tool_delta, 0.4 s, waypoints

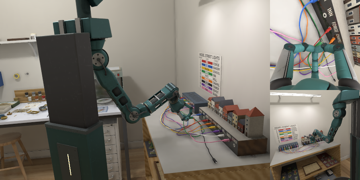R 297 506 1269, 63 78 4, 45 -32 -84, 1, tips 0 -10 137, 5 3 134, -9 5 136. Base. Camera 572, -2 24 97, 100 7 0

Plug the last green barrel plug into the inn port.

R542474529500500500499t500509493i490494492m512493490 B500500500
